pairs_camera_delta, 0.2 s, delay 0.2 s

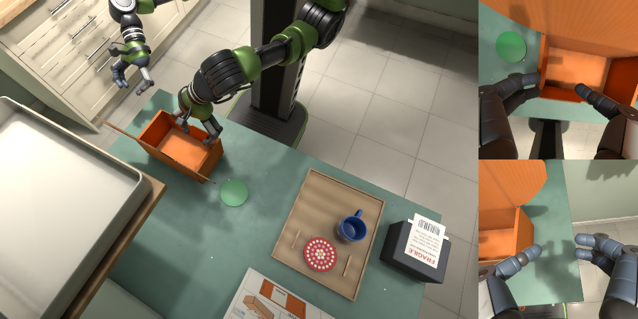R -344 -215 770, -33 85 41, -86 -45 24, 45, tips 0 -32 129, 12 31 131, -12 30 130. L -120 -65 691, -10 62 77, -90 -39 19, 48, tips 0 33 134, 12 -33 135, -12 -33 135. Base. Camera 753, -5 -40 -91

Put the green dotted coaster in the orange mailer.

R: position x=+0 y=+1 z=+0 rotation rx=+0.1 ry=+0.0 rz=+0.0 grip=+1 thumb thumb_x=+0 thumb_y=+0 thumb_z=+0 index index_x=+0 index_y=+0 index_z=+0 middle middle_x=+0 middle_y=+1 middle_z=+0 | L: position x=+83 y=+61 z=-19 rotation rx=+3.2 ry=-5.2 rz=-4.3 grip=-2 thumb thumb_x=+0 thumb_y=-1 thumb_z=-3 index index_x=+0 index_y=+2 index_z=-3 middle middle_x=+0 middle_y=+2 middle_z=-3 | base forward=+0 left=+0 turn_left=+0.0
